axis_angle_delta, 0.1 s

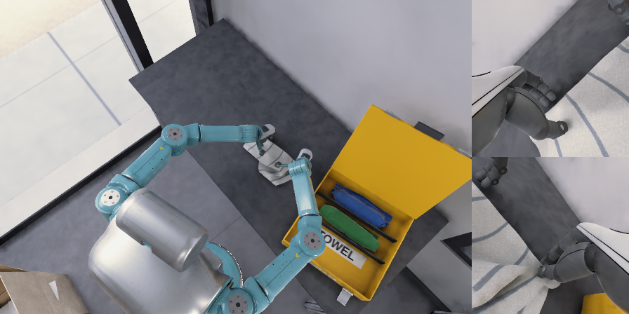R 680 -109 25, 0 0 -100, 99 14 0, 0, tips 16 38 126, 21 51 126, 6 52 126. L 682 76 24, 0 0 -100, -99 13 0, 42, tips 15 -19 124, 21 -75 125, 4 -75 125. Base. Camera 138 -251 1339, 28 27 -92, 62 -79 -4

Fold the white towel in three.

right position: 0.0 0.0 0.0; thumb: 0.4 3.5 -1.6; index: -0.3 -2.3 -1.1; middle: -0.1 -1.2 -0.6
left position: 0.1 -0.1 -0.3; rotation: -0.49 -0.49 0.72 0.3; gripper: 4.2; thumb: 0.0 0.0 0.0; index: 0.0 0.0 0.0; middle: 0.0 0.0 0.0
base: 0.0 0.0 0.0
